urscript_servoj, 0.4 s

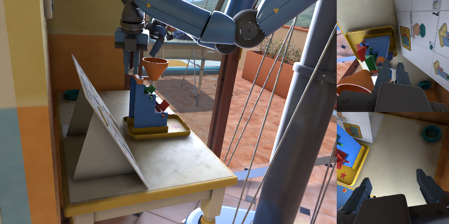R joints 58 4 111 38 -107 -72, 390 -465 235, 52 27 -81, 46 -89 0, 94. L joints -33 36 70 11 -104 105, 533 -132 246, -7 -18 -98, 93 -36 0, 17. Torso joints 815. Base. Camera 757 700 471, -37 -84 -39, -93 36 9
servoj([1.0138, 0.0622, 1.9304, 0.6587, -1.8604, -1.2538]) # right
rq_move(0) # right
servoj([-0.5835, 0.6351, 1.2288, 0.1909, -1.8160, 1.8413]) # left
rq_move(209) # left
set_torso([0.815])
set_base([0.000, 0.000, 0.0000])

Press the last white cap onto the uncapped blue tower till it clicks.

servoj([1.0124, 0.0630, 1.9291, 0.6581, -1.8595, -1.2531]) # right
servoj([-0.6308, 0.5975, 1.3061, 0.2206, -1.8781, 1.7193]) # left
rq_move(234) # left
set_base([0.000, 0.000, -0.0001])
